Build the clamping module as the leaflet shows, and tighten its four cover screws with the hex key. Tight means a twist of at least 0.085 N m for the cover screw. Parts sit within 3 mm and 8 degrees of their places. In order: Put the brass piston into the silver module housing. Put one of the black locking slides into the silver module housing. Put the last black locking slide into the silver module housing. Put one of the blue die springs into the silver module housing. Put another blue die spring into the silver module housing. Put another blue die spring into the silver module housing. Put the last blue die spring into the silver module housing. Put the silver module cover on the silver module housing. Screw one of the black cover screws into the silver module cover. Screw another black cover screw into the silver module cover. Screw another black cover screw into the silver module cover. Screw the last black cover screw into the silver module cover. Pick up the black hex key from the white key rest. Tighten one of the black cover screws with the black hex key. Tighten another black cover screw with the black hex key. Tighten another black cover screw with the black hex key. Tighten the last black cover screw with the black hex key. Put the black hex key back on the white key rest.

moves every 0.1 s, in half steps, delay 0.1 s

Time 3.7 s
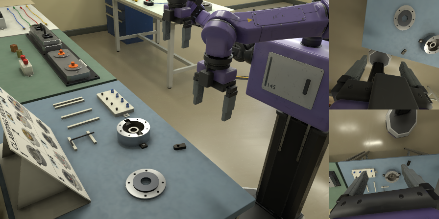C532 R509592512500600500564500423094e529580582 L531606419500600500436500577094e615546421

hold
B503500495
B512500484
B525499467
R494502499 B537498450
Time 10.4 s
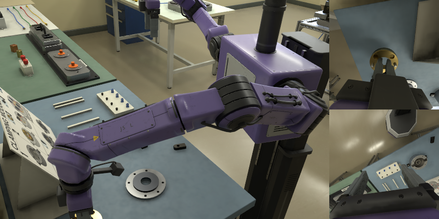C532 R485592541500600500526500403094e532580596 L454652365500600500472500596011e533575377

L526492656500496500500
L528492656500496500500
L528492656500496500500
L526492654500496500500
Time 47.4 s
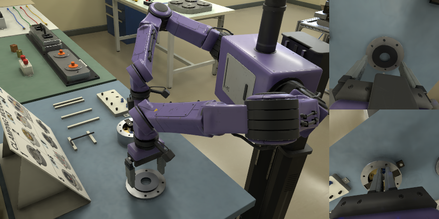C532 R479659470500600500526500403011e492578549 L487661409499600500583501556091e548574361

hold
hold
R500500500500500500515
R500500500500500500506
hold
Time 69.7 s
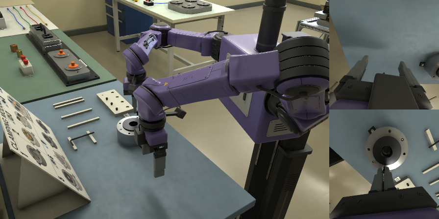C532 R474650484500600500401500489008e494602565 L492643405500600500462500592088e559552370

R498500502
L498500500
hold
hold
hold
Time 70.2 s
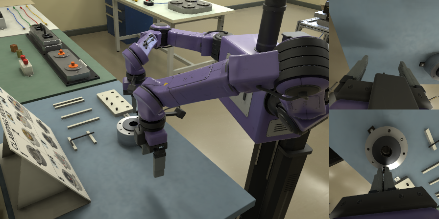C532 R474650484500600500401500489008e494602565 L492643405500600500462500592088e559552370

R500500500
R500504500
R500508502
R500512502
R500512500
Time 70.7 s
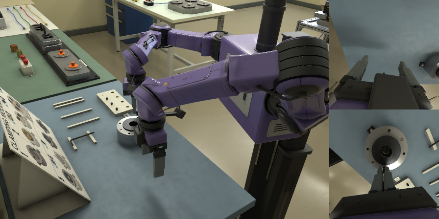C532 R474651484500600500401500489008e494602565 L492643405500600500462500592088e559552370

R502512500
R502512500
R500512500
R500512500
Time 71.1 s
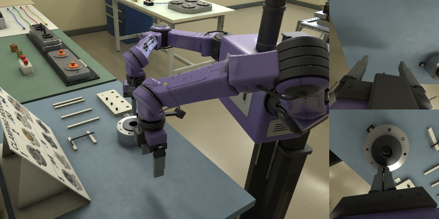C532 R474653484500600500401500489008e494603566 L492643405500600500462500592088e559552370

R500512500
R500512500
hold
hold
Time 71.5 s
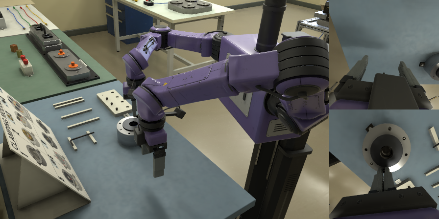C532 R474655484500600500401500489008e494604566 L492643405500600500462500592088e559552370

hold
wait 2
R500502500500548500500
R500500500500596500500e498482500
R502500500500638500500
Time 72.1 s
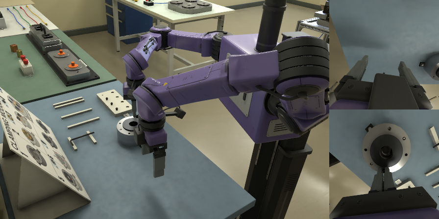C532 R474655484500600500400500493008e494604566 L492643405500600500462500592088e559552370

R500500500500650500500
R500500500500650500500e500468498
R500500500500650500500
R500500500500650500500e501470496
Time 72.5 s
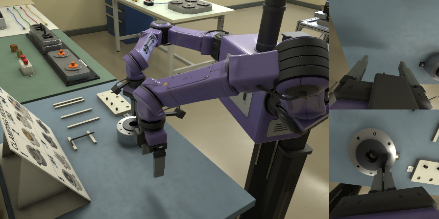C532 R474655484500600500419500559008e494599566 L492643405500600500462500592088e559552370

R500500500500652500500
R500500500502652500500e501464494
R500500500502652500500
R498500500502652500500e501470494
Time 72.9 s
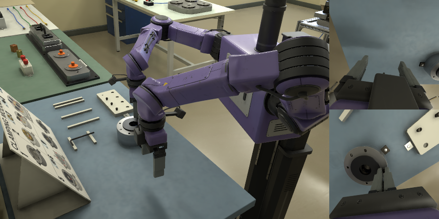C532 R474655484500600500492500600008e494593565 L492643405500600500462500592088e559552370

R498500500500652500500
R498500502500652500500
R498500502500652500500e506462493
R500500502500652500500
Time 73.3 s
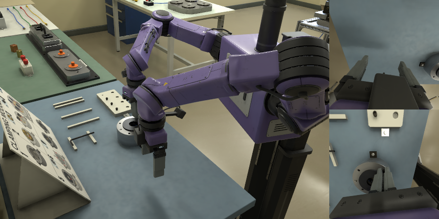C532 R474655484500600500578500562008e495587564 L492643405500600500462500592088e559552370

R500500502500652500500e506464491
R500500502500652500500
R500500502500652500500e507462487
R500500502500652498500
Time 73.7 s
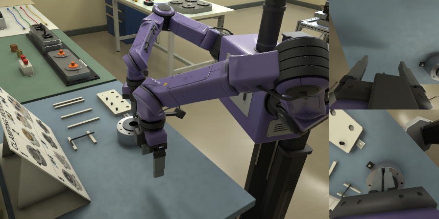C532 R474655484500600500598500480008e496581563 L492643405500600500462500592088e559552370

R500500502500652498500e510460484
R502500502500652498500
R502500502500652500500e513454478
R502500502502652500500e515452479
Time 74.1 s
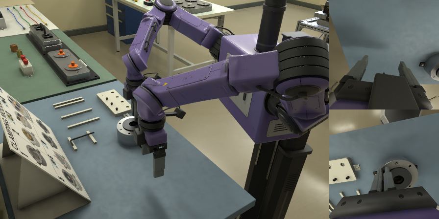C532 R474655484500600500547499412008e498574560 L492643405500600500462500592088e559552370

R502498502502652500500
R502498502500652500500e519450471
R502498502500644500500
R502498502500604500500
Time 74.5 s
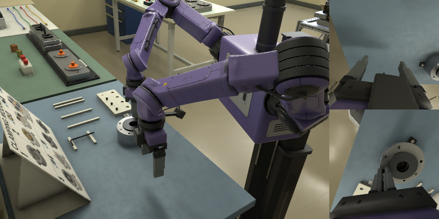C532 R474655484500600500473500404008e500566556 L492643405501600500462500592088e559552370

hold
hold
hold
hold
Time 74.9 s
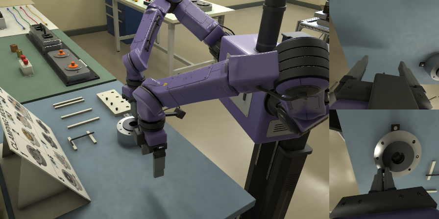C532 R474655484500600500426500433008e502561553 L492643405500600500462500592088e559552370

R502498500500500500514
R502498500500500500508
hold
R500500500
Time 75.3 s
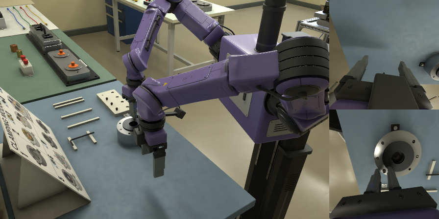C532 R474655484500600500426500433015e502561553 L492643405500600500462500592088e559552370

R498498500500496500500
R498488502500480500500e497510512
R497476505500456500506e499514522
R485472519500424500500e497528540
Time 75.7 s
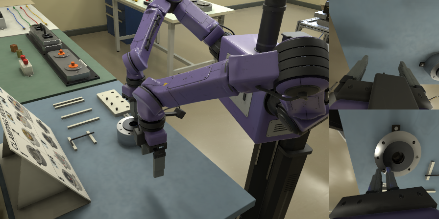C532 R474654484500600500429500429019e502561553 L492643405500600500462500592088e559552370

R471476536500398500500e498540553
R457486554500382500500e496554563
R448496564500378500500e498560563
R445502570500376500500e501560560
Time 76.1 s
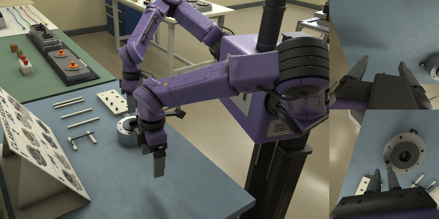C532 R469650490500600499478499402022e502567561 L492643405500600500462500592088e559552370

R443506571502376500500e503558552
R445506570502374500500e506554546
R443504569502374500500e505552540
R445504570500374500500
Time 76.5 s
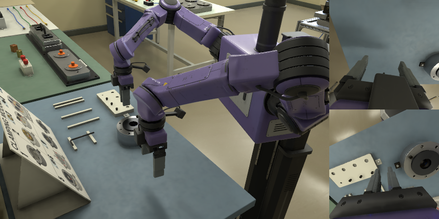C532 R460651502500600500548500412022e502577571 L492643405500600500462500592088e559552370

R445504571500374500500
R445506571500374502500
R445504570500374502500e505540522
R444504567500374502500e504536517
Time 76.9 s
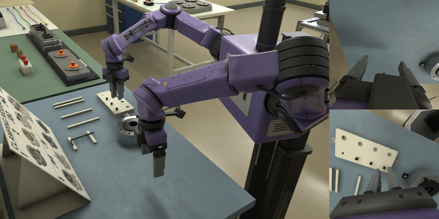C532 R452652512501600500590499457022e504584576 L492643405500600500462500592088e559552370

R443504569502374500500e501536513
R443504569502374500500
R448508566502380502500
R459528552500406502500
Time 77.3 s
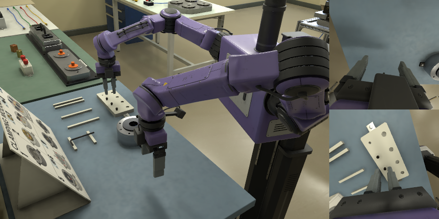C532 R441652525501600500593499536022e504590579 L492643405500600500462500592088e559552370

R474550535500438502500
R486560517500470500500
R495556505
R498536502
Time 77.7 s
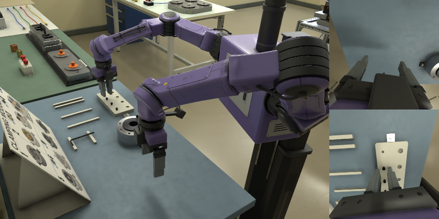C532 R436660531501600500575500566022e504594579 L492643405500600500462500592088e559552370

R502518500
hold
hold
hold
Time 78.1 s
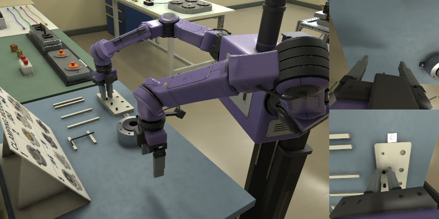C532 R436663531500600500574500567022e503595579 L492643405500600500462500592088e559552370

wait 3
R500498498
hold
hold
R500500498500500500478
hold
hold
